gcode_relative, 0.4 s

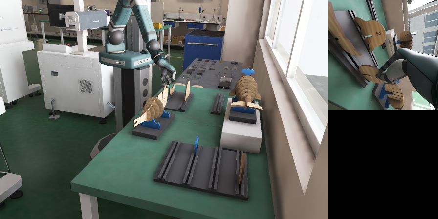R 263 543 108, 51 15 -85, -27 96 1, 0, tips 15 35 125, 17 51 125, 7 43 71. Base. Camera 1402 1234 541, -78 -48 -40, -54 84 3

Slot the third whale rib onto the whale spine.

G91 G1 X-0.2 Y-0.2 Z22.7
M100 (middle) 0.0 0.1 -3.1
